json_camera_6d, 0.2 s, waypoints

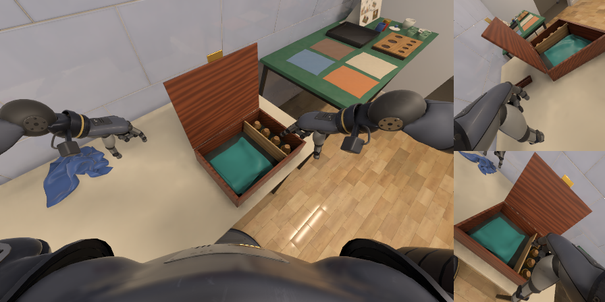R 220 -21 490, -1 54 84, -71 -60 38, 72, tips 15 -13 123, 15 105 124, 6 44 74, -10 40 66, -22 39 60. L -308 -14 519, 0 54 84, -70 60 -39, 50, tips 15 -2 125, 15 -90 126, 6 -43 73, -10 -40 65, -21 -39 59. Base. Head 0 57. Camera 623, 0 -54 -84
{"right": {"position": [0.220, -0.021, 0.490], "rotation": [-0.705, 0.596, -0.385, -0.709, -0.596, 0.376], "gripper": 0.072, "thumb": [0.015, -0.013, 0.123], "index": [0.015, 0.105, 0.124], "middle": [0.006, 0.044, 0.074], "ring": [-0.010, 0.040, 0.066], "little": [-0.022, 0.039, 0.060]}, "left": {"position": [-0.308, -0.014, 0.519], "rotation": [0.716, 0.589, -0.376, -0.698, 0.602, -0.387], "gripper": 0.050, "thumb": [0.015, -0.002, 0.125], "index": [0.015, -0.090, 0.126], "middle": [0.006, -0.043, 0.073], "ring": [-0.010, -0.040, 0.065], "little": [-0.021, -0.039, 0.059]}, "base": [0.000, 0.000, 0.000], "head": [-0.001, 0.999]}

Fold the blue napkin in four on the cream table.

{"right": {"position": [0.220, -0.022, 0.490], "rotation": [-0.705, 0.596, -0.384, -0.709, -0.596, 0.376], "gripper": 0.072, "thumb": [0.015, -0.013, 0.123], "index": [0.015, 0.105, 0.124], "middle": [0.006, 0.044, 0.074], "ring": [-0.010, 0.040, 0.066], "little": [-0.021, 0.039, 0.059]}, "left": {"position": [-0.331, -0.010, 0.526], "rotation": [0.699, 0.602, -0.386, -0.715, 0.589, -0.378], "gripper": 0.052, "thumb": [0.015, 0.000, 0.125], "index": [0.015, -0.090, 0.125], "middle": [0.006, -0.043, 0.074], "ring": [-0.010, -0.040, 0.067], "little": [-0.021, -0.039, 0.059]}, "base": [0.000, 0.000, 0.000], "head": [0.000, 0.999]}
